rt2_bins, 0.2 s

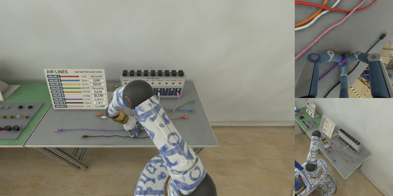R 397 201 857, 1 -54 -84, -86 -43 27, 15, tips 0 -15 133, 14 8 133, -14 9 133. Base. Head 0 48. Camera 19 151 1594, 67 0 -74, 0 -100 0

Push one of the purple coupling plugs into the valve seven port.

0 128 128 128 128 128 128 255 128 127 127 126 127 126 129 127 126 128 128 128 128 128
